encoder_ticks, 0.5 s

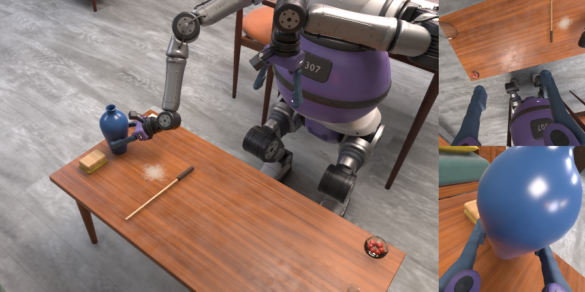R joints 66 31 -128 57 -160 66 -40, 600 -504 75, 52 -75 -41, -82 -57 0, 85. L joints 110 17 -92 79 -72 97 -117, 515 65 488, 0 0 -100, 0 -100 0, 100. Torso joints 29. Camera 1260 447 1080, -58 -43 -69, -62 79 3
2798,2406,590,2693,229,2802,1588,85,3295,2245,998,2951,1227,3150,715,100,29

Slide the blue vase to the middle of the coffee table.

2834,2424,527,2951,184,2973,1686,55,3296,2246,998,2953,1227,3150,715,100,29
